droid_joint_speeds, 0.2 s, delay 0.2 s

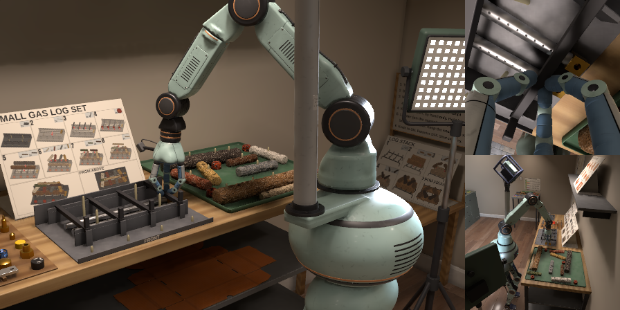R joints -31 35 109 5 29 116, 405 272 58, 1 10 -100, 1 -100 -10, 8, tips 0 -15 146, 7 8 143, -7 8 143. Torso joints 317. Base. Camera -848 1095 636, 73 -62 -30, -64 -77 3

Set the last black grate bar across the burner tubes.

[0.00, 0.01, 0.00, 0.00, -0.01, 0.00, 1.00, 0.000, 0.000, 0.000, 0.000, 0.000, 0.000, 0.000, 0.000, 0.000, 0.000, 0.000, 0.000, 0.00]
